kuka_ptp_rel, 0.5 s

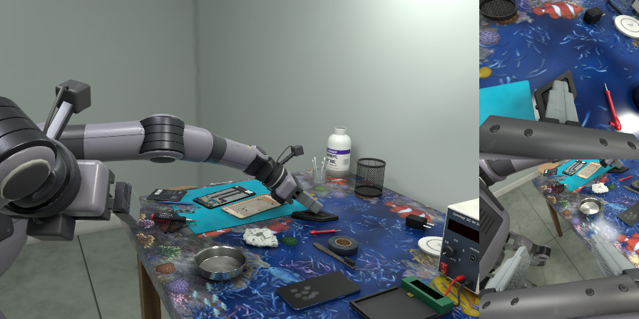R joints 86 25 -52 81 -57 90 -44, 433 -36 263, -28 76 -59, 94 33 -2, 94. L joints 98 9 117 67 129 43 -84, 602 623 30, 73 31 -61, 38 -92 -1, 0. Torso joints 209. Camera 754 -422 472, -31 90 -29, 94 33 0

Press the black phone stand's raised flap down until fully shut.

R: PTP_REL {A1 0.04, A2 -0.13, A3 -0.06, A4 -0.18, A5 -0.04, A6 0.03, A7 -0.04}
L: PTP_REL {A1 -0.14, A2 -0.13, A3 0.01, A4 0.33, A5 0.39, A6 0.14, A7 -0.32}
